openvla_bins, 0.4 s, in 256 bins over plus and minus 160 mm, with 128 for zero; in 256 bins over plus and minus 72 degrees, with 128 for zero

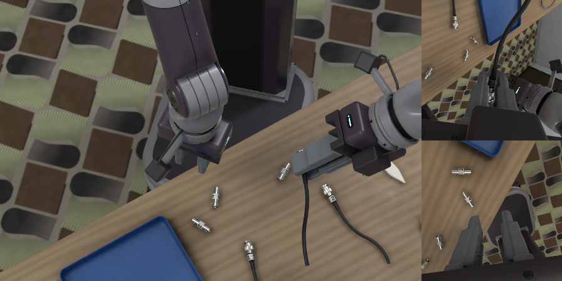R -27 27 1071, -5 41 91, -92 -37 12, 27. L 127 33 934, -68 40 61, -73 -28 -63, 13. Camera 1079, -5 -46 -89

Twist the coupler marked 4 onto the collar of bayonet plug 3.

146 154 166 128 114 106 73 128 128 128 128 128 128 1
